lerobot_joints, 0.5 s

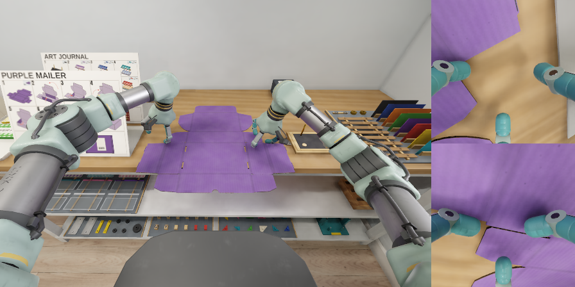R joints 69 28 -54 78 103 -115 -3, 629 -178 8, 21 17 -96, 14 97 20, 48, tips 0 -33 133, 27 15 133, -27 16 133. L joints 88 21 -88 63 106 -117 0, 657 227 30, 18 32 -93, -19 94 28, 72, tips 0 43 146, 40 -23 146, -37 -21 146. Torso joints 232. Base. Head 0 43. Camera 100 -2 474, 74 0 -68, 0 -100 0
{"right_j1.pos": 68.8, "right_j2.pos": 27.7, "right_j3.pos": -54.0, "right_j4.pos": 77.8, "right_j5.pos": 102.7, "right_j6.pos": -115.2, "right_j7.pos": -3.1, "right_grip.pos": 34, "right_thumb_x.pos": 0.0, "right_thumb_y.pos": -32.8, "right_thumb_z.pos": 133.5, "right_index_x.pos": 27.2, "right_index_y.pos": 15.4, "right_index_z.pos": 132.8, "right_middle_x.pos": -27.0, "right_middle_y.pos": 16.1, "right_middle_z.pos": 133.0, "left_j1.pos": 88.1, "left_j2.pos": 20.9, "left_j3.pos": -87.9, "left_j4.pos": 63.5, "left_j5.pos": 106.3, "left_j6.pos": -117.2, "left_j7.pos": 0.4, "left_grip.pos": 50, "left_thumb_x.pos": 0.0, "left_thumb_y.pos": 43.3, "left_thumb_z.pos": 145.8, "left_index_x.pos": 39.6, "left_index_y.pos": -22.5, "left_index_z.pos": 146.1, "left_middle_x.pos": -36.8, "left_middle_y.pos": -21.4, "left_middle_z.pos": 145.6, "t1.pos": 232.0, "forward.pos": 0.0, "left.pos": 0.0, "turn_left.pos": 0.0, "pan.pos": -0.1, "tilt.pos": 42.6}

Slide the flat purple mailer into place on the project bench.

{"right_j1.pos": 68.6, "right_j2.pos": 27.6, "right_j3.pos": -53.8, "right_j4.pos": 77.4, "right_j5.pos": 102.6, "right_j6.pos": -115.0, "right_j7.pos": -3.4, "right_grip.pos": 34, "right_thumb_x.pos": 0.0, "right_thumb_y.pos": -34.2, "right_thumb_z.pos": 134.3, "right_index_x.pos": 26.9, "right_index_y.pos": 15.3, "right_index_z.pos": 132.4, "right_middle_x.pos": -26.8, "right_middle_y.pos": 15.5, "right_middle_z.pos": 132.6, "left_j1.pos": 87.9, "left_j2.pos": 20.7, "left_j3.pos": -87.9, "left_j4.pos": 63.1, "left_j5.pos": 106.1, "left_j6.pos": -117.0, "left_j7.pos": 0.1, "left_grip.pos": 53, "left_thumb_x.pos": 0.0, "left_thumb_y.pos": 43.3, "left_thumb_z.pos": 145.8, "left_index_x.pos": 42.9, "left_index_y.pos": -24.8, "left_index_z.pos": 147.0, "left_middle_x.pos": -36.9, "left_middle_y.pos": -21.6, "left_middle_z.pos": 145.8, "t1.pos": 231.7, "forward.pos": -6.9, "left.pos": -0.6, "turn_left.pos": 0.0, "pan.pos": -0.1, "tilt.pos": 42.6}
